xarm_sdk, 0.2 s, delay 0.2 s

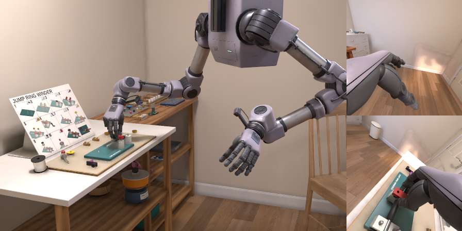R 446 -328 86, -1 3 -100, 63 78 2, 19, tips 15 28 124, 22 62 126, 5 62 126, -12 43 56, -28 40 51. L 243 364 164, 72 -6 -69, -24 -95 -17, 96, tips 15 12 123, 26 -105 124, 5 -106 125, -16 -106 122, -40 -102 103. Base. Camera 794 1479 619, -31 -92 -24, -95 33 -2
right.set_servo_cartesian([445.5, -327.6, 85.8, 178.8, -1.4, 141.0])
right.set_gripper_position(166)
right.move_thumb(14.7, 28.5, 124.1)
right.move_index(21.8, 62.3, 125.8)
right.move_middle(5.0, 62.1, 125.9)
right.move_ring(-11.8, 42.8, 55.7)
right.move_little(-27.8, 40.5, 50.9)
left.set_servo_cartesian([243.1, 363.8, 164.3, -165.8, -44.8, -24.3])
left.set_gripper_position(850)
left.move_thumb(15.0, 12.0, 123.1)
left.move_index(25.9, -105.4, 124.4)
left.move_middle(5.0, -106.2, 125.3)
left.move_ring(-16.1, -106.4, 121.7)
left.move_little(-39.7, -102.0, 103.2)
base.move(0.0, 0.0, 0.0)

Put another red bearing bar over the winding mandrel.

right.set_servo_cartesian([435.2, -372.5, 129.7, 176.5, 6.6, 127.0])
right.set_gripper_position(286)
right.move_thumb(14.7, 23.4, 124.1)
right.move_index(22.8, 69.3, 125.8)
right.move_middle(5.0, 69.1, 125.9)
right.move_ring(-11.8, 41.8, 60.7)
right.move_little(-26.8, 38.2, 57.3)
left.set_servo_cartesian([243.0, 363.6, 164.3, -165.8, -44.8, -24.3])
base.move(-0.1, 0.0, 0.0)
